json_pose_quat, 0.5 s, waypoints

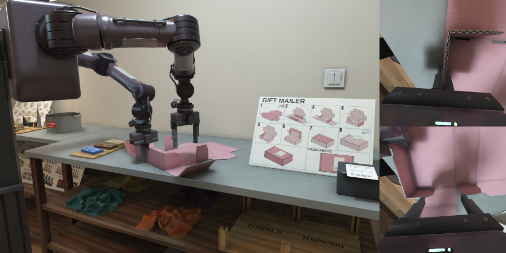R 513 -129 101, -1 0 -100, 100 -1 -1, 90. L 410 23 15, 2 0 -100, 100 -1 2, 3. Base. Camera -149 -1012 378, 60 78 -19, 79 -62 -2
{"right": {"position": [0.513, -0.129, 0.101], "rotation": [0.002, -0.712, -0.702, 0.002], "gripper": 0.090}, "left": {"position": [0.410, 0.023, 0.015], "rotation": [0.005, 0.710, 0.704, 0.006], "gripper": 0.003}, "base": [0.000, 0.000, 0.000]}

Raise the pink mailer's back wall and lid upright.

{"right": {"position": [0.503, -0.128, 0.093], "rotation": [0.000, -0.709, -0.705, 0.000]}, "left": {"position": [0.413, 0.023, 0.015], "rotation": [0.000, 0.712, 0.702, 0.001], "gripper": 0.008}}
